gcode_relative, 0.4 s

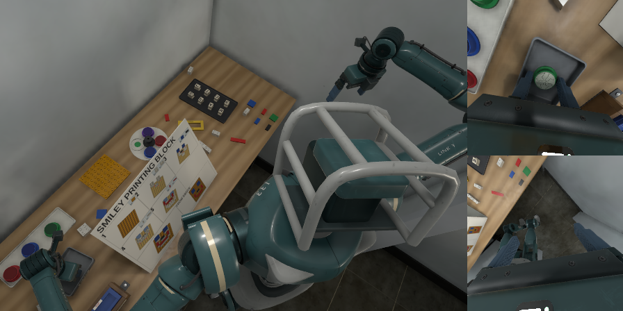R 335 -345 382, 0 0 -100, 0 -100 0, 110. L 177 596 24, 0 0 -100, -54 -84 0, 49. Base. Camera -20 289 1061, 35 -29 -89, -37 -92 15

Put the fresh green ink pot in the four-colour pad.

T2 G91 G1 X4.9 Y1.3 Z59.5 A0.0 B0.0 C-14.4 S56.9
